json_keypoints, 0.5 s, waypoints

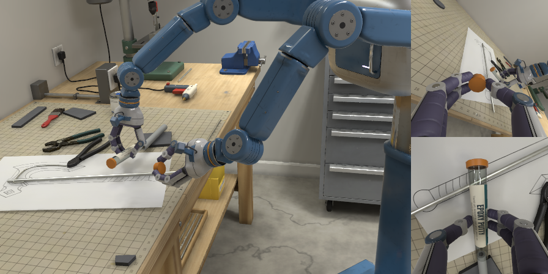R 706 -382 50, 16 -2 -99, 61 -79 12, 21, tips 0 -18 145, 12 20 146, -12 20 146. L 721 -86 133, 50 -78 -38, -46 -61 65, 20, tips 0 17 145, 12 -19 146, -12 -21 147. Camera 1120 888 680, -43 -80 -41, -87 50 -6
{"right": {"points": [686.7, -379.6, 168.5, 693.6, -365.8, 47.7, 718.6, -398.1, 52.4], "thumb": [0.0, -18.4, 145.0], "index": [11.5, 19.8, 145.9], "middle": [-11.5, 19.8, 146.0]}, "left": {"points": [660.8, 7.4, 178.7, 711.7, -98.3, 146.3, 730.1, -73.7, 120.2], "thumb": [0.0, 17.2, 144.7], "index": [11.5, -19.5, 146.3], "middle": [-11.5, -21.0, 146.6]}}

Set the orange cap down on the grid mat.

{"right": {"points": [667.4, -456.7, 197.8, 677.7, -453.9, 77.5, 698.4, -469.9, 81.9], "thumb": [0.0, 7.2, 132.4], "index": [11.5, 0.1, 138.2], "middle": [-11.5, 0.0, 138.2]}, "left": {"points": [680.4, 0.5, 174.1, 732.8, -88.6, 111.8, 747.6, -69.6, 102.5], "thumb": [0.0, -12.3, 129.0], "index": [11.5, 4.1, 135.8], "middle": [-11.5, 4.0, 136.5]}}
